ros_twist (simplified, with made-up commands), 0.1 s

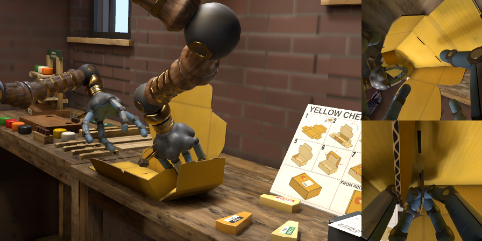R 650 -124 59, 56 -1 -83, 60 69 40, 3, tips 0 -11 178, 11 1 178, 0 11 178, -11 -1 177. L 602 212 117, 1 -74 -67, -2 67 -74, 88, tips 0 60 179, 107 0 174, 0 -48 179, -106 0 174. Base. Camera -274 -1224 452, 61 77 -16, 79 -62 4

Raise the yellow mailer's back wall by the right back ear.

right_twist: {linear: {x: 0.000, y: 0.000, z: 0.000}, angular: {x: 0.00, y: 0.00, z: 0.00}}
right_gripper: {position: 0.000}
right_thumb: {thumb_x: 0.010, thumb_y: -0.001, thumb_z: 0.001}
right_index: {index_x: 0.000, index_y: 0.000, index_z: 0.000}
right_middle: {middle_x: 0.000, middle_y: 0.000, middle_z: 0.000}
right_ring: {ring_x: 0.000, ring_y: 0.000, ring_z: 0.000}
left_twist: {linear: {x: 0.000, y: 0.000, z: 0.000}, angular: {x: 0.00, y: 0.00, z: 0.00}}
left_gripper: {position: 0.087}
left_thumb: {thumb_x: 0.000, thumb_y: 0.000, thumb_z: 0.000}
left_index: {index_x: 0.041, index_y: 0.000, index_z: -0.022}
left_middle: {middle_x: 0.000, middle_y: 0.000, middle_z: 0.000}
left_ring: {ring_x: -0.041, ring_y: 0.000, ring_z: -0.022}
cmd_vel: {linear: {x: 0.000, y: 0.000}, angular: {z: 0.00}}
